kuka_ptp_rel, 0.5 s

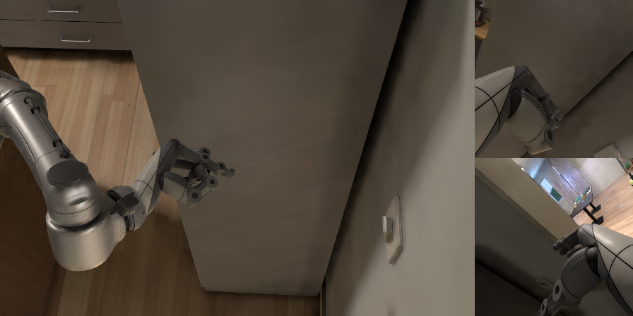R joints 38 84 46 142 -96 94 -43, 368 -268 1449, 70 70 -13, 70 -71 -1, 104, tips 9 -10 133, 25 112 135, 7 113 135, -11 113 131. L joints 89 59 -41 128 -134 103 -28, 590 96 1357, 73 -57 -38, -60 -80 3, 0, tips 22 -47 87, 19 -49 134, 6 -47 80, -11 -44 72. Torso joints 762. Camera 351 -244 2159, 29 38 -88, 75 -66 -3

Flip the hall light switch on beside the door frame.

R: PTP_REL {A1 0.05, A2 0.06, A3 0.09, A4 0.06, A5 0.11, A6 0.06, A7 0.09}
L: PTP_REL {A1 6.24, A2 -14.98, A3 -11.67, A4 -20.99, A5 2.94, A6 -2.48, A7 0.71}
